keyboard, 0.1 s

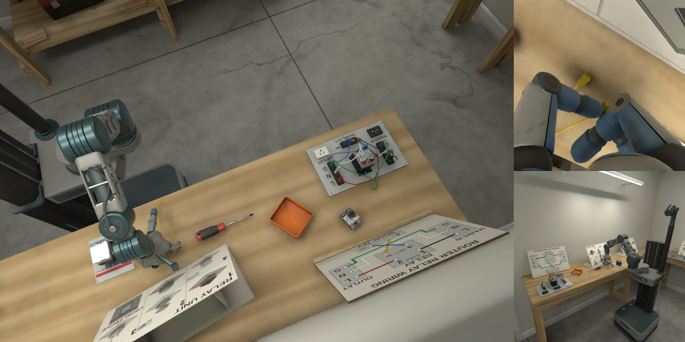R -393 1121 185, -3 99 12, -97 0 -23, 1, tips 0 -9 133, -24 0 99, 0 12 132, -131 0 131. Base. Camera 1996, -7 92 38, 100 7 0

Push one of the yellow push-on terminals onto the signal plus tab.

> r5 w1 q1 x1
